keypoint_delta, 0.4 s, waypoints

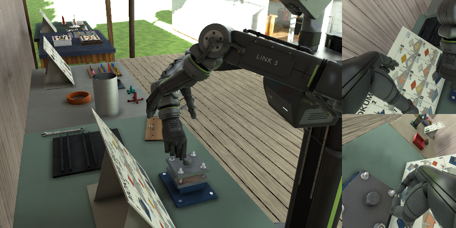R 23 496 762, 1 100 1, 26 1 -97, 3, tips 14 27 90, 15 49 91, 5 37 57, -9 34 51, -18 34 46. L 4 307 662, 0 100 0, 98 0 -20, 81, tips 13 10 103, 18 -89 104, 3 -90 105, -11 -90 102, -24 -88 86. Base. Camera 619, 0 42 91, 100 0 0

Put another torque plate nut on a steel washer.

R505504478500500493498500502t500503499i500497499r500500500l500500500 L500500500 B500500500
